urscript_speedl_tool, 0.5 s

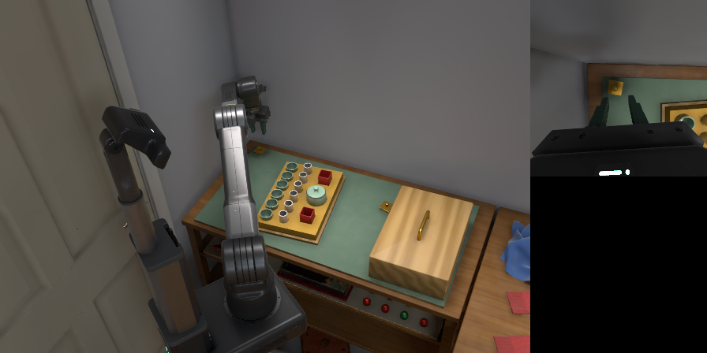R -143 1312 1751, 7 99 16, 93 0 -37, 35. Base. Camera 1445, -6 66 75, 100 9 0

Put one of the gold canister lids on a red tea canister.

speedl(in_tool([-0.008, -0.015, 0.116, 0.00, 0.00, 0.00]), a=5)
rq_move(175)
set_base([0.000, 0.000, 0.000])
